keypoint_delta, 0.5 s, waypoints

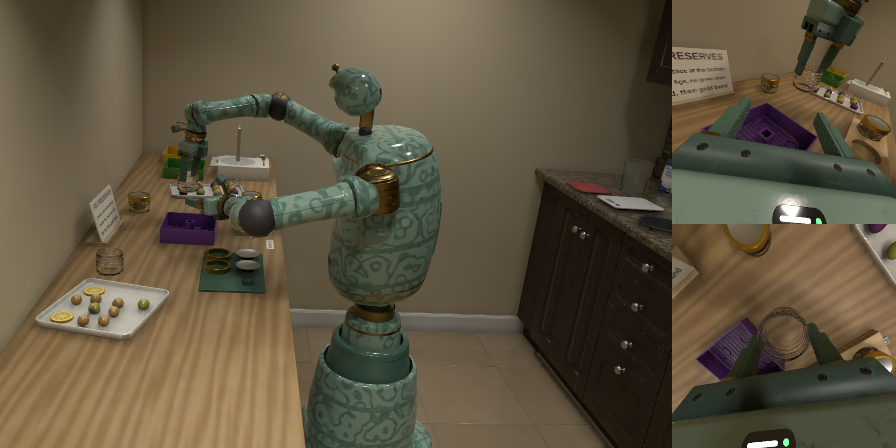R -428 577 2055, -14 99 5, 30 -1 95, 63. L -348 598 1882, -68 12 72, 73 -1 69, 88. Base. Camera 1596, 3 32 95, 100 -10 0

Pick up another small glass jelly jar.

R562442365503501503500501495 L500500500 B500500500
